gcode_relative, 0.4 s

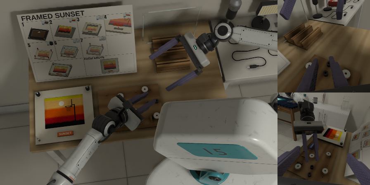R 437 -168 978, 20 88 -44, 98 -22 0, 128. L 413 -95 875, 10 -83 -55, -99 -12 0, 31. Base. Camera 41 234 2131, 31 -23 -92, -61 -80 0

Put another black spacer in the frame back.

T2 G91 G1 X0.4 Y-0.3 Z-17.5 A0.0 B0.0 C0.0 S25.6
